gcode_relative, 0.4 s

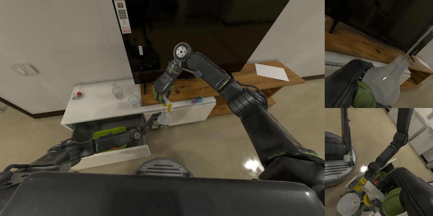R 442 6 711, 3 0 -100, -66 75 -2, 14, tips 16 31 124, 21 61 125, 3 59 125, -12 56 122, -28 58 109. L 440 -6 491, 13 -93 -34, -99 -14 1, 69, tips 15 -4 124, 20 -88 125, 4 -88 126, -12 -87 122, -28 -89 109. Base. Camera 93 3 1139, 57 2 -82, 4 -100 0

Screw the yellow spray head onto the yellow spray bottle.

T1 G91 G1 X-2.3 Y-1.6 Z-47.3 A0.0 B0.0 C0.0 S0.0
T2 G91 G1 X0.0 Y0.0 Z0.0 A0.0 B0.0 C0.0 S54.0
